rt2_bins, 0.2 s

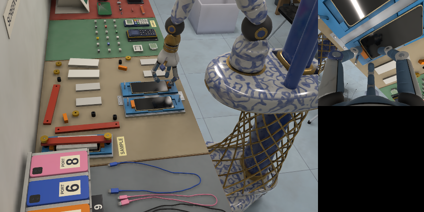R 377 -64 51, 7 -1 -100, 52 -85 4, 46, tips 0 -32 146, 23 14 146, -30 18 147. Base. Camera 670 1032 892, -19 -73 -66, -98 19 7

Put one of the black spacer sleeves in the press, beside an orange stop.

0 147 104 132 127 130 139 201 128 133 128 127 127 128 132 126 128 128 128 128
